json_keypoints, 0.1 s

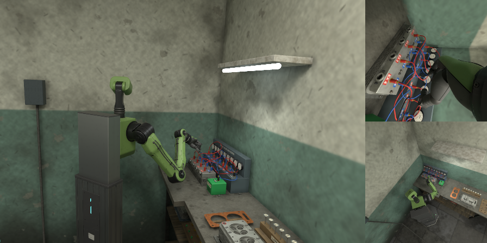R 518 -347 1026, 26 -74 -63, 94 35 -2, 25, tips 17 19 107, 16 75 108, 6 44 74, -10 40 66. Base. Camera -1016 -1001 1513, 87 46 -16, 48 -88 5
{"arm": {"points": [487.4, -258.3, 1101.4, 497.0, -354.6, 1026.9, 539.5, -338.8, 1025.8], "thumb": [16.5, 19.0, 106.7], "index": [16.2, 75.0, 107.8], "middle": [5.9, 43.8, 74.1], "ring": [-9.9, 40.1, 66.4]}, "base": [0.0, 0.0, 0.000]}

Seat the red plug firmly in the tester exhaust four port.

{"arm": {"points": [449.8, -226.6, 1115.7, 462.1, -318.1, 1035.7, 504.7, -300.8, 1035.7], "thumb": [16.5, 18.8, 106.7], "index": [16.1, 74.9, 107.8], "middle": [6.1, 43.6, 74.9], "ring": [-9.9, 40.7, 66.4]}}
